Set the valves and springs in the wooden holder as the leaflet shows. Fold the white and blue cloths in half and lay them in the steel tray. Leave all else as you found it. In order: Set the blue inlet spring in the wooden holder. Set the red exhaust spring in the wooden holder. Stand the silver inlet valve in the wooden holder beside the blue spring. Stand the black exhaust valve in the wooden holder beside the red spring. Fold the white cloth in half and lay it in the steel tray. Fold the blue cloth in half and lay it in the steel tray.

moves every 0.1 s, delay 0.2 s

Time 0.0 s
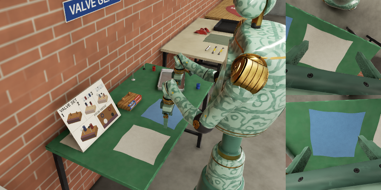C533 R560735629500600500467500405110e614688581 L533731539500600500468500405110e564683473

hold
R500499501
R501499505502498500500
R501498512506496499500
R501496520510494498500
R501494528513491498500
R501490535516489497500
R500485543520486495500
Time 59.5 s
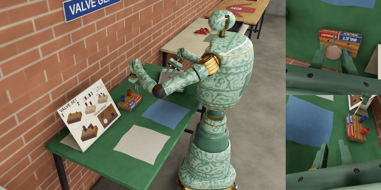C533 R548743690445562444417451527026e641742732 L487746656500596526434520427034e523705580

L479506500489503507500
L482511503493502505500
L486516505
L489517505
L493513504
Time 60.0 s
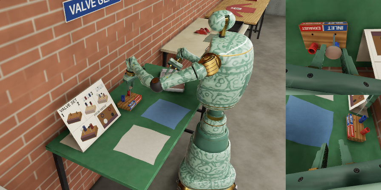C533 R548743690445562444417451527026e641742732 L475752657490599509430500429034e522704592

L497508503
hold
hold
hold
hold
hold
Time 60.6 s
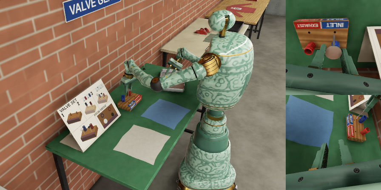C533 R548743690445562444417451527026e641742732 L473755658490599510430500429034e522705594

R501500500
R502500501 L500499501
hold
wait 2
L501501499
L501502499
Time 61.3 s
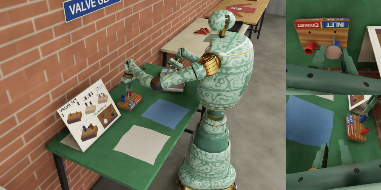C533 R549743690445562444417451527026e642742733 L473755658490599510430500429034e522705595

L501504498
L501505498
L500506498500500501500
L500507498
L501508499
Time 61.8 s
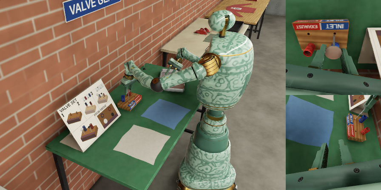C533 R549743690445562444417451527026e642742732 L473758657490599510430500429034e523706594

L501509499
L500512500
L500513500
L501513500
L501512500
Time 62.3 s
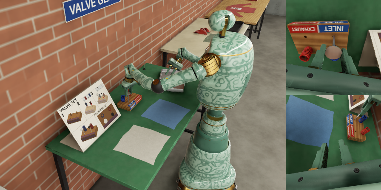C533 R549743690445562444417451527026e642742732 L473764657490599510430500429034e524708595

L500508500
L500504500
hold
hold
L500500499500500500518
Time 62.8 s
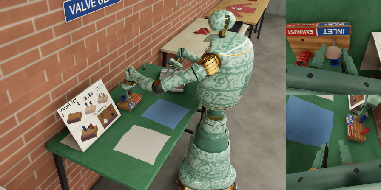C533 R549743690445562444417451527026e642742732 L473768657489599510430499429034e525710595

hold
hold
hold
R501499501500500500506 L500498500
R501501506503499500500 L500493500
